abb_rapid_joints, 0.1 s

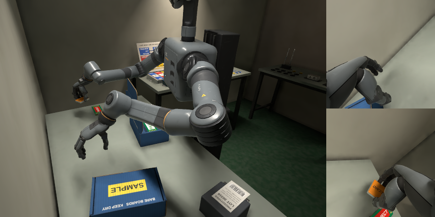R joints 26 48 -34 108 18 -93 80, 597 -286 127, 0 0 -100, 78 -63 0, 40, tips 17 18 123, 26 74 124, 6 74 124, -15 74 121. L joints 23 81 -48 137 29 -69 80, 487 235 138, -1 0 -100, -99 -13 1, 66, tips 17 -6 124, 27 -88 125, 6 -88 125, -16 -88 121. Torso joints 662. Base. Camera 380 892 644, -22 -86 -46, -97 23 3
T_ROB_R: MoveAbsJ [25.9,47.5,-34.2,107.9,17.6,-92.6,79.6], vmax, fine, tool0;
T_ROB_R: g_MoveTo 40.1;
T_ROB_R: Set_thumb [16.7,17.8,123.2];
T_ROB_R: Set_index [26.0,74.3,124.4];
T_ROB_R: Set_middle [5.6,74.4,124.3];
T_ROB_R: Set_ring [-15.0,74.1,121.2];
T_ROB_L: MoveAbsJ [23.0,80.9,-47.9,137.5,29.0,-68.7,79.9], vmax, fine, tool0;
T_ROB_L: g_MoveTo 65.5;
T_ROB_L: Set_thumb [17.0,-5.6,123.6];
T_ROB_L: Set_index [27.3,-87.5,124.9];
T_ROB_L: Set_middle [5.6,-87.7,124.8];
T_ROB_L: Set_ring [-16.3,-88.0,120.9];
Set_torso [661.7];
Set_base [0.0,0.0,0.0];

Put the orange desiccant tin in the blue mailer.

T_ROB_R: MoveAbsJ [22.8,51.8,-31.5,111.8,21.3,-86.9,71.8], vmax, fine, tool0;
T_ROB_R: g_MoveTo 25.1;
T_ROB_R: Set_thumb [17.3,33.5,120.3];
T_ROB_R: Set_index [25.1,64.8,122.6];
T_ROB_R: Set_middle [5.6,69.4,123.2];
T_ROB_R: Set_ring [-14.9,71.4,120.6];
T_ROB_L: Set_thumb [17.0,-5.3,123.6];
T_ROB_L: Set_index [27.6,-87.7,124.9];
T_ROB_L: Set_middle [5.6,-87.9,124.8];
T_ROB_L: Set_ring [-16.6,-87.5,120.8];
